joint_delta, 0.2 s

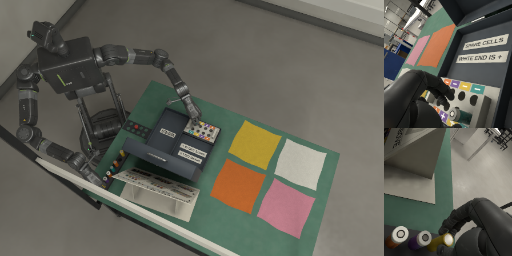R joints 73 15 -79 65 54 -54 29, 626 -14 876, 0 0 -100, 90 44 0, 13, tips 15 32 124, 24 59 126, 6 61 125, -10 40 58, -21 40 53. L joints -14 57 27 97 49 -57 -1, 406 601 888, 9 19 -98, -98 -14 -12, 38, tips 15 -20 125, 24 -73 126, 7 -73 125, -10 -40 66, -21 -39 60. Torso joints 312. Base. Camera 1252 339 2564, -43 12 -90, 30 95 -1

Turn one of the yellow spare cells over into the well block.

R515509509523506476505487t501511496i498495498m500495498r500501499l500501499 L483509542534528457512501t500501500i500500500m500500500r500500499l500500500 B500500500
